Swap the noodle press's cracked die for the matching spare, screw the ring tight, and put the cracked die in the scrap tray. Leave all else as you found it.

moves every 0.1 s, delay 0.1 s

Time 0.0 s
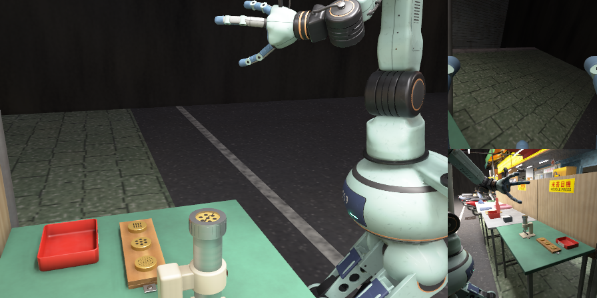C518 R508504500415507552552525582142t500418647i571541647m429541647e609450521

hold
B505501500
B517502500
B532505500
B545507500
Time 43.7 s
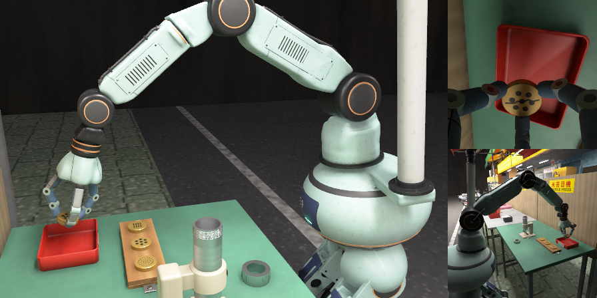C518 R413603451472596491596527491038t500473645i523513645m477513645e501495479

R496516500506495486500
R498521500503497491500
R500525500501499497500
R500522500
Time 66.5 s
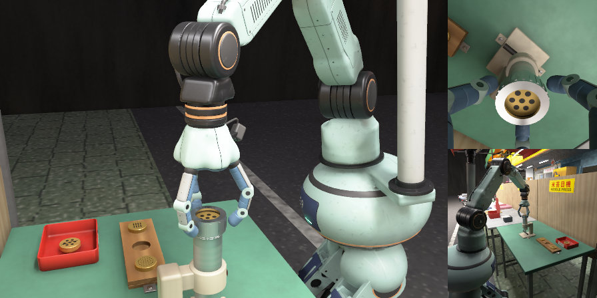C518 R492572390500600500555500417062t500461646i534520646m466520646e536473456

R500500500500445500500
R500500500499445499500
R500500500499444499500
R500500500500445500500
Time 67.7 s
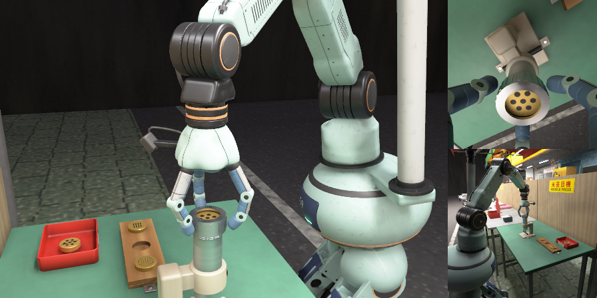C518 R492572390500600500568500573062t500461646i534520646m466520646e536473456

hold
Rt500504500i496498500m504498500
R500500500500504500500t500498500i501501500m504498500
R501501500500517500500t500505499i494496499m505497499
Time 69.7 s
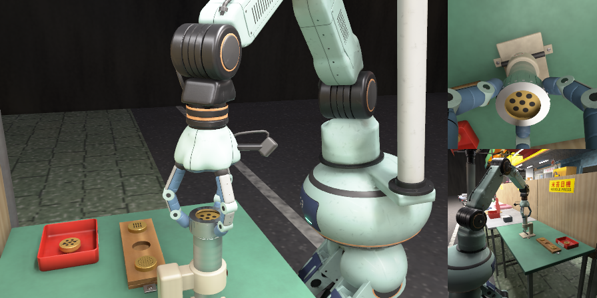C518 R493572390500600500445500417050t500467646i529516646m471517646e536473456

R500500500500555500500
R500500500500554500500
R500501500501555500500
R500501500501555500500
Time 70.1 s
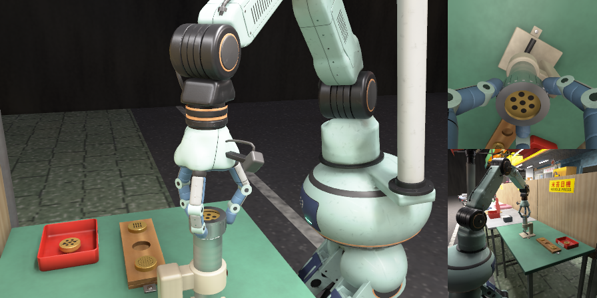C518 R493572390500600500401500483050t500467646i529516646m472517646e536473456

R500500500501555500500
R500500500501555500500
R500501500501555500500i477489491
R500501500501554501500
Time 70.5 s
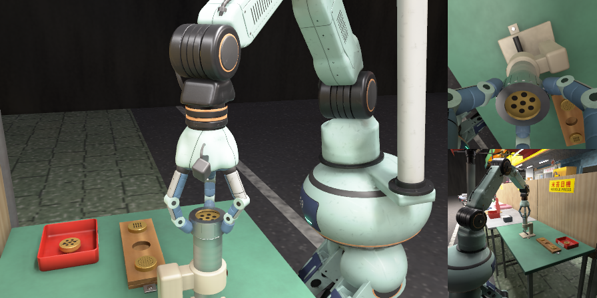C518 R493572390500600500421500561050t500468646i529516646m471517646e536473456

R500501500501554501500
R500501500500555500500
R500501501500554500500
R500501501501548500500
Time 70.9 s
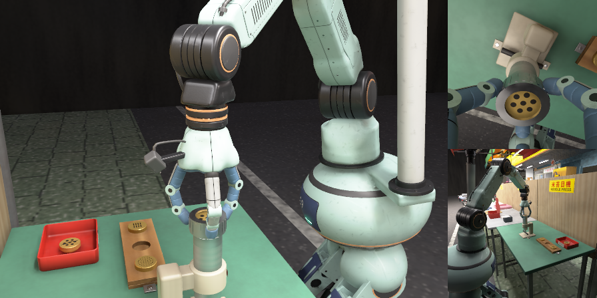C518 R492572390500600500490500599050t500468646i529517646m471517646e536473456

R500501500501539500500
R500500500500523500500
R500500501500508500500
hold
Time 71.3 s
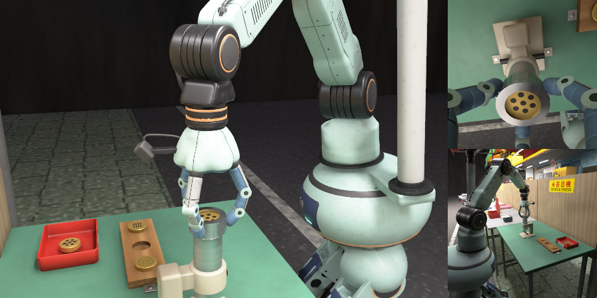C518 R492572390500600500536500593050t500468646i529517646m471517646e536473456

hold
R500500500500499500500t500513496i483492494m516492495
R500500500500498500500t500504499i494497499m505497499
R500500500500499500500t500499500i501500500m499500500
R500500501500498500500t500497500i503501500m498502500
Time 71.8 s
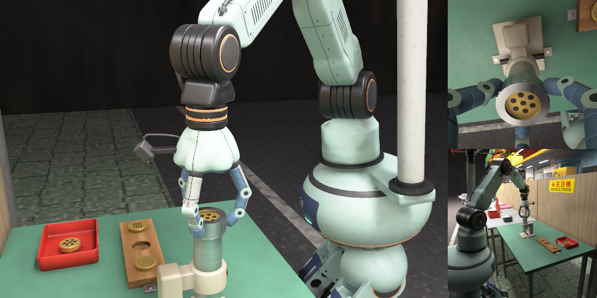C518 R492572390500600500535500594051t500467646i529517647m470517647e536473456

R500501500500486500500t500495500i504502500m496503500
R500501500500470499500t500494500i505503500m496503500
R500500500500457499500i503502500
R500499500499449500500t500498500
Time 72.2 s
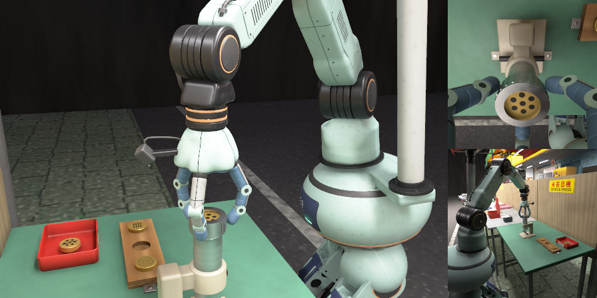C518 R492573390500600500514500599060t500462647i533519647m467520647e536474456

R500499500499445500500
R500500500500445499500
R500501500500445499500
R500500500499445499500
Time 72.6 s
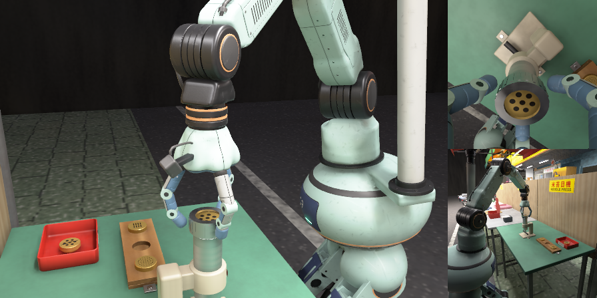C518 R492572390500600500440500580064t500460647i534520647m465520647e536474456

R500499500499445500500
R500500500499444500500
R500501500500445499500
R500500500500445499500
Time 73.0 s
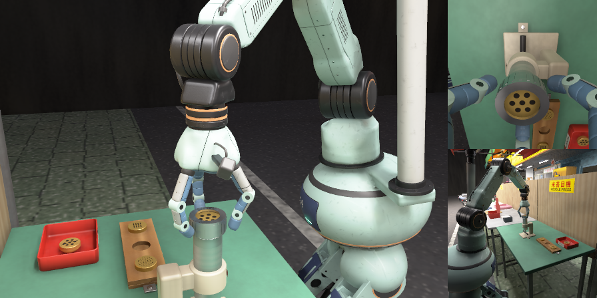C518 R492572390500600500401500510064t500460647i534520647m465520647e536473456

R500500500499445500500
R500500500499445500500
R500500500500445500500
R500500500500445499500
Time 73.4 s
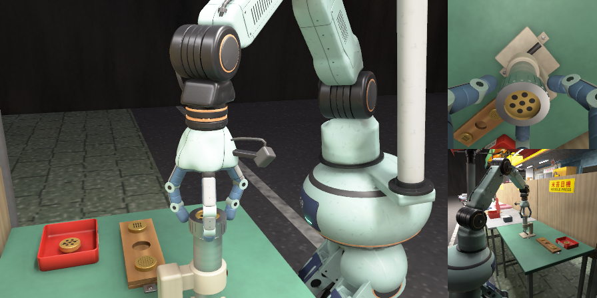C518 R492572390500600500425500434064t500460647i534520647m465520647e536473456

R500500500500445499500
R500500500500444500500
R500500500499444500500
R500500500499445499500
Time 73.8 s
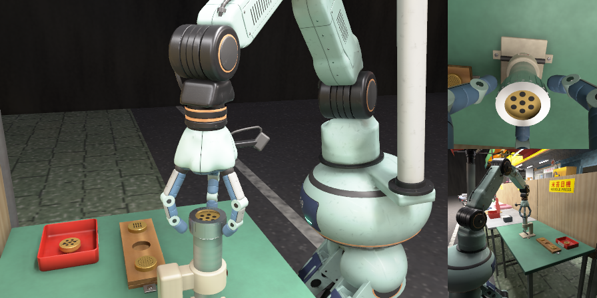C518 R492572390500600500497500400064t500460647i534520647m465520647e536473456

R500500500500445500500
R500500500500444500500
R500500500500445500500
R500500500499446499500
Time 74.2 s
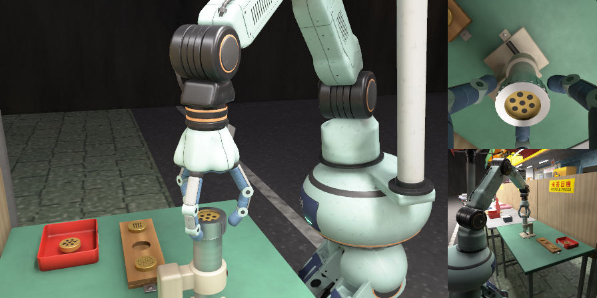C518 R492572390500600500572500430064t500460647i534520647m465520647e536473456

R500500500499446499500
R500500500500444500500
R500500500500445500500
R500500499499447500500
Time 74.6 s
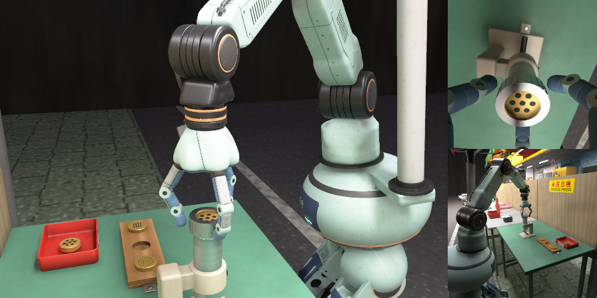C518 R492572390500600500600500505064t500460647i534520647m465520647e536474456

R500500500499453500500
R500500500500461500500
R500500500500477500500
hold
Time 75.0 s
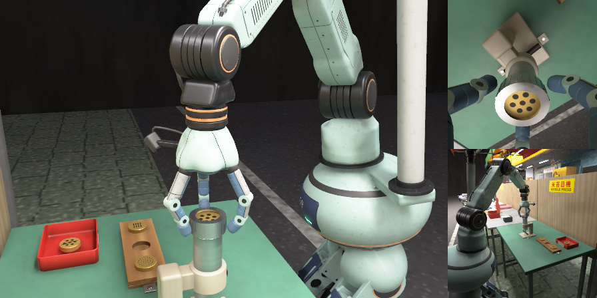C518 R492572390500600500573500568064t500460647i534520647m465520647e536473456

hold
hold
R500500500500499500500t500510500i496497500m509495500
hold
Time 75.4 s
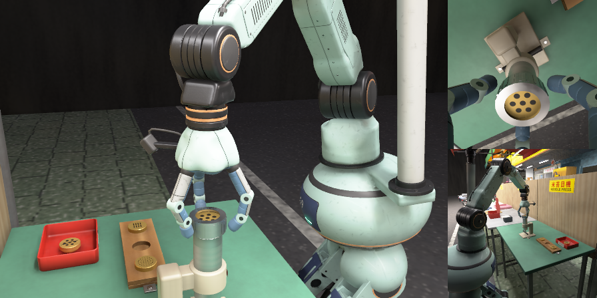C518 R492572390500600500568500573064t500460647i534520647m465520647e536473456

Rt500505500i496497500m504497500
R500499500500504500500t500500499i495497500m499500500
R500500501500517500500t500502499i498499499m502498499
R500500500500531500500t500512496i488494496m514492495
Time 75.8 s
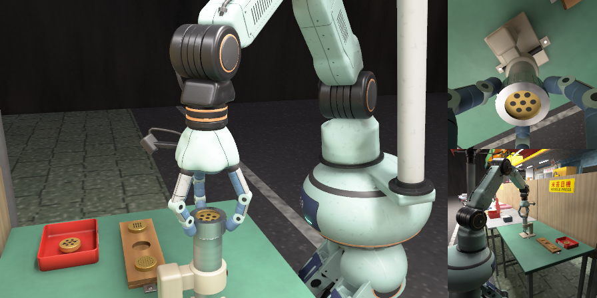C518 R492572390500600500571500570054t500465647i531517647m469518647e536473456

R501500500501543500500t500520494i478489491m524486490
R501500500501551500500t500525490i472485486m530482485
R501500500500554500500t500524491i473486487m528483486
R501500500500555500500t500522492i474487488m527484487
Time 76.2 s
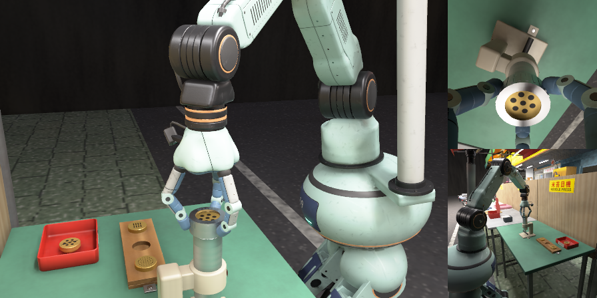C518 R492573390500600500599500510050t500468646i530516646m472517646e536474456

R501500500501554500500t500521492i475488489m525484488
R501500500501556500500t500520493i475489490m525485489
R501500500501555500500i476489490m524485489
R500500500501555500500
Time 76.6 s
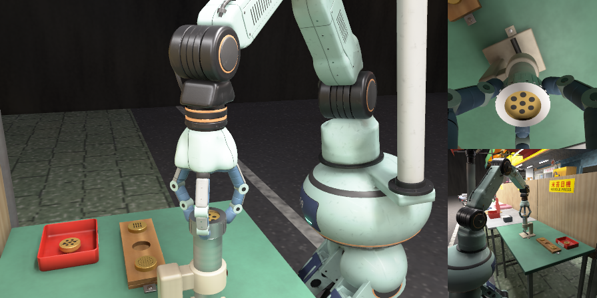C518 R492573390500600500575500434050t500468646i529516646m471517646e536473456

R500500500501554501500
R500500500500555501500
R500500499500556500500t500519494i477489491m523485490
R500500499500555500500i477490491m523486490
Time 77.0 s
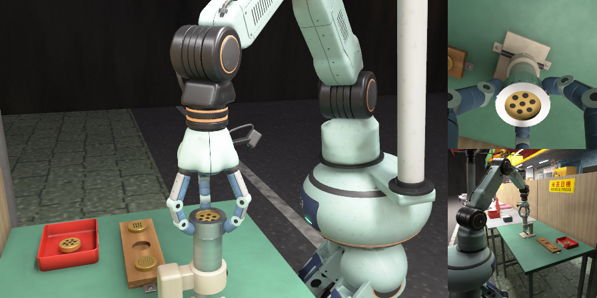C518 R492573390500600500503500400050t500468646i529516646m471517646e536473456

R500500500501555500500
R500500500501555500500
R500500499500554500500t500518494i478490492m522486491
R500500500500555501500
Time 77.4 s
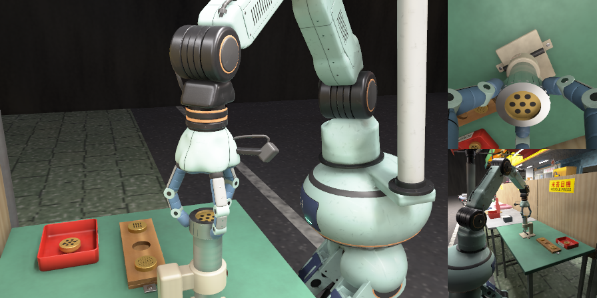C518 R493573390500600500429500429050t500468647i529516646m471517646e536474456

R499500500501555500500t500517494i479491492m521487491
R499500500501555500500
R499500500500555501500i480491492
R500500500500556501500i480491493m520488492
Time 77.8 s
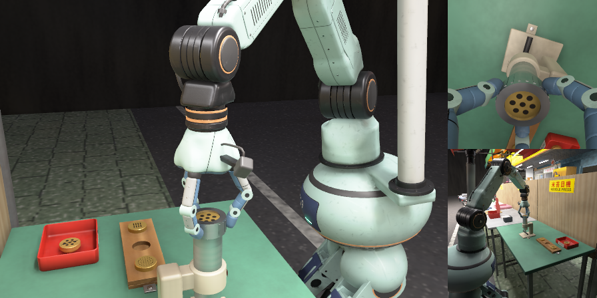C518 R493573390500600500400500504050t500468647i529516646m471517646e536474456

R500500500500555500500
R499500501501554500500
R500500501501555500500
R500501501501555501500
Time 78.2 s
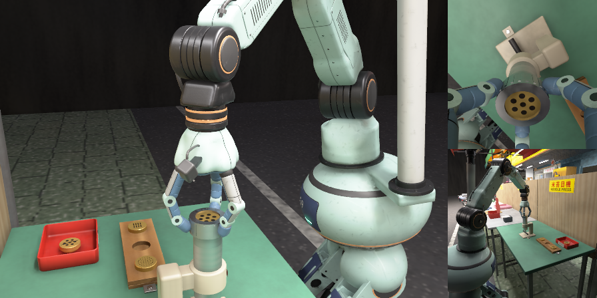C518 R493573390500600500435500576050t500468647i529516646m471517647e536474456

R500500501501555501500
R500500501500554500500
R500501501500547500500
R500500501501538500500
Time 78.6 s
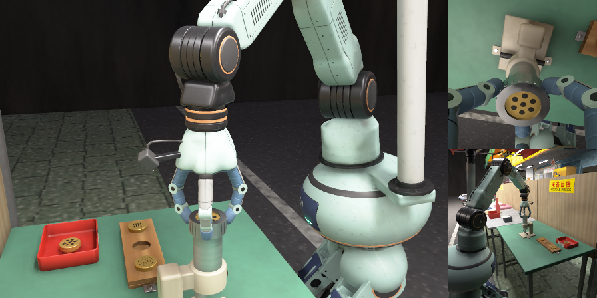C518 R492573390500600499509501600050t500468647i529516646m471517647e536474456

R500500501501523500500
hold
hold
R501500501500500500500
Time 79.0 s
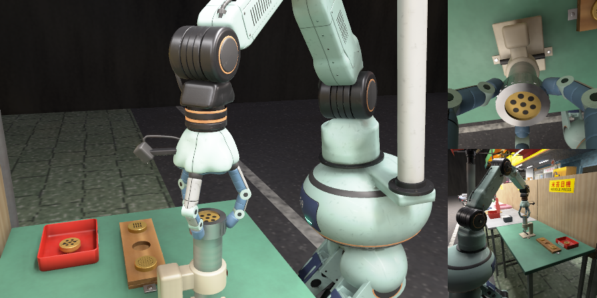C518 R492573390500600500536500593050t500468647i529516646m471517647e536474456

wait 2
R501500501501498500500t500512496i485494495m516490494
Rt500504499i495498499m506497499
Rt500499500i501500500m499501500
R500500500500498500500t500497500i503502500m497502500
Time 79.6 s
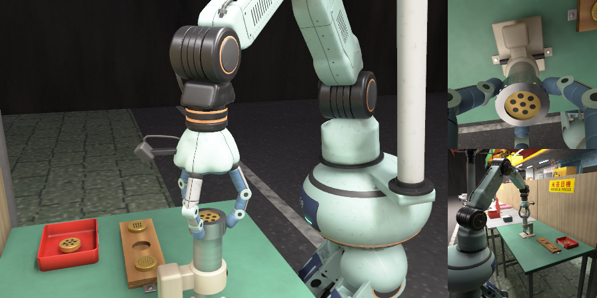C518 R492573390500600500536500593052t500467647i530517646m470517647e536474456

R500500500500485499500t500496500i504503500m496503500
R500500500500470499500t500494500i505504500m495503500
R500500500500459500500i503502500m497502500
R500500500499451500500t500498500m499501500
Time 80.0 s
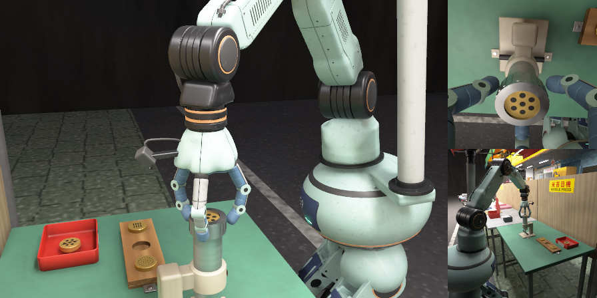C518 R492573390500600500506500600062t500461647i534520646m466519647e536474456

R500500500499450500500
R500500500500450499500
R500500500500450499500
R500500500499448500500
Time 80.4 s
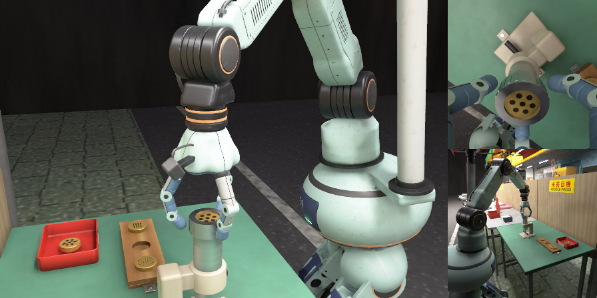C518 R492573390500600500437500577064t500460647i535520646m465520647e536474456

R500500500499449500500
R500500500500451499500
R500500500500454499500
R500500500500462500500
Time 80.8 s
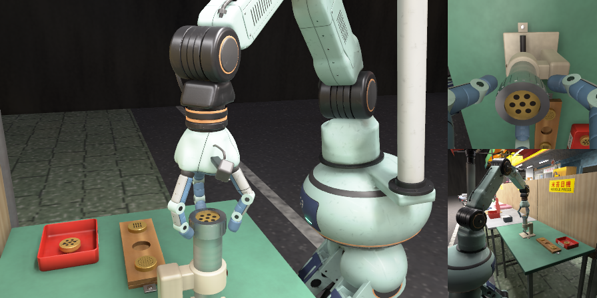C518 R492573390500600500401500514064t500460647i535520646m465520647e536474456

R500500500500478500500
hold
hold
hold
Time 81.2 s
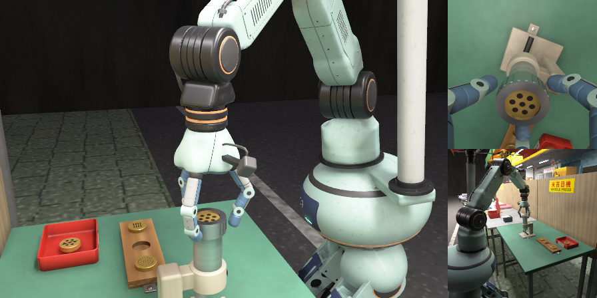C518 R492573390500600500401500486064t500460647i535520646m465520647e536474456

R500500500500499500500t500505500i491495500m505497500
R500500500500498500500
R500500500500500500500t500505500i496498500m505497500
R500500500500504500500t500505500i501500500m505497500
R501500500500517500500t500504499i494497499m505497499
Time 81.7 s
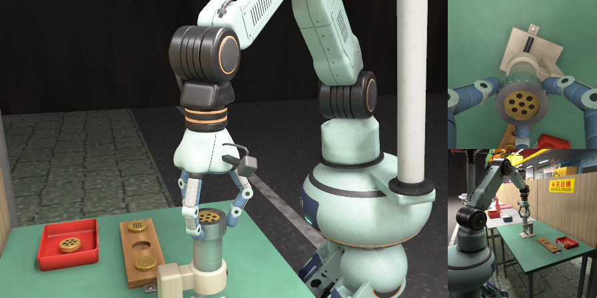C518 R492573390500600500401500485054t500464647i530517647m469518647e536474456

R500500500500530500500t500513496i482490494m516490494
R500500500500538500500t500521492i471484487m526484488
R500500500500541501500t500521492i472484486m526484487
R500500500500541501500t500519493i474486488m525485488
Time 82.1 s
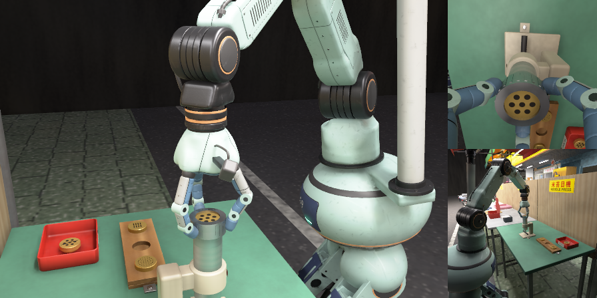C518 R492573390500600500403500524051t500467646i529516647m471517647e536474456

R500500500500541500500t500518493i476487489m523486489
R500500500501541500500t500517494i477487490m522486490
R500500500501539500500
R500500500500535500500i477489490
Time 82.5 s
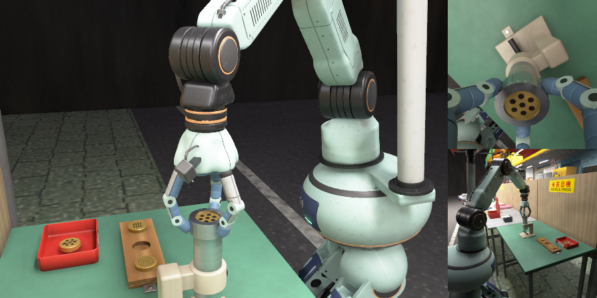C518 R492573390500600500434500575050t500467646i529516646m471518646e536474456

R500500500500529501500m521485490
R500500500501524501500i475490490
R500500500501518500500
R500500500500511500500i473494490m518482491
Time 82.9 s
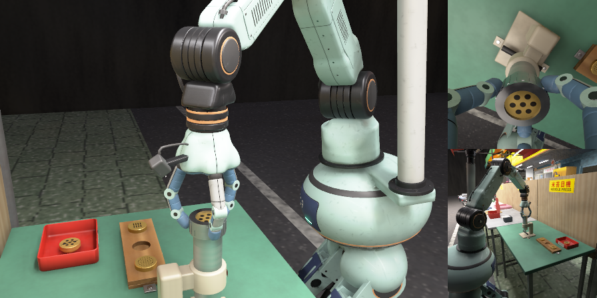C518 R493573390500600500472500596050t500467646i531513646m473520646e536474456

R500500500500505500500i472496490m516480491
Ri471498490m515478491
hold
Rt500512496i478495493m514486494
R500500501500500500500t500504499i492499499m504494499
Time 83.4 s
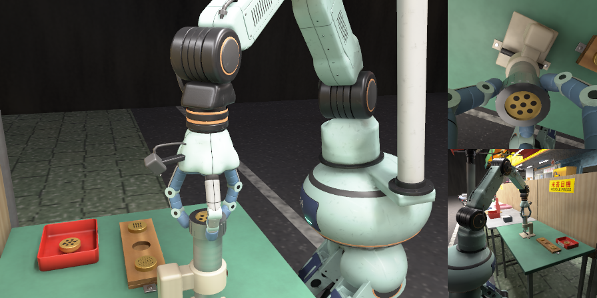C518 R493573390500600500480500598050t500467646i532512646m474521646e536474456

R500500500500498500500t500499500i501500500m499501500
R499500500500496500500t500497500i503502500m497502500
R499500500500495500500t500495500i504503500m496503500
R500500500500496500500t500483500i513512500m484507500
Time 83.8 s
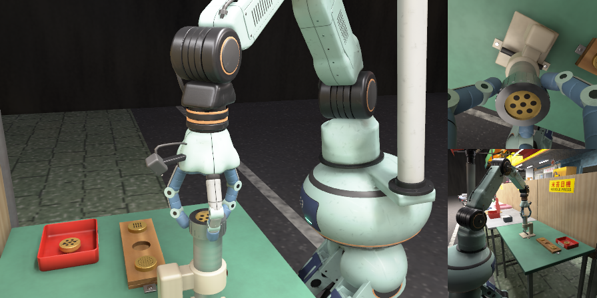C518 R493573390500600500476500597055t500465646i534512647m472522646e536474456

R500499500t500482500i513513500m482506500
R500493500t500487500i509511500m486503500
R500486500
R501477501499499500500m498499500
